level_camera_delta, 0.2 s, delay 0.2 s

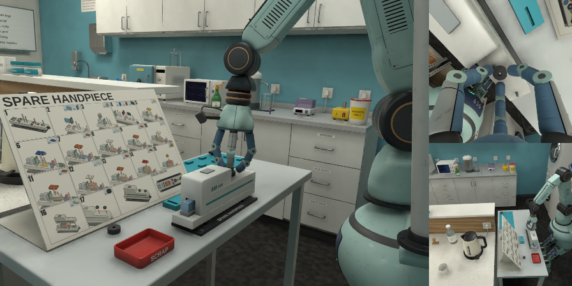R 50 230 783, -6 100 -7, 14 8 99, 28, tips 0 -22 147, 19 11 146, -19 11 146. Base. Camera 327, 1 22 98, 100 -4 0

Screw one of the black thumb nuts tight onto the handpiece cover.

R500504499504411506492t500505500i496498500m503498500
